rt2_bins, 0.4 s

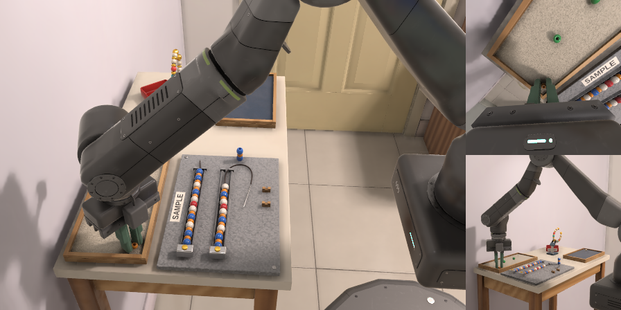R 653 97 15, 0 0 -100, -63 -78 0, 11. Base. Camera 443 575 637, 6 -75 -66, -100 -7 0

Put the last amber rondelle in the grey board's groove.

0 109 101 152 127 129 99 236 128 128 128
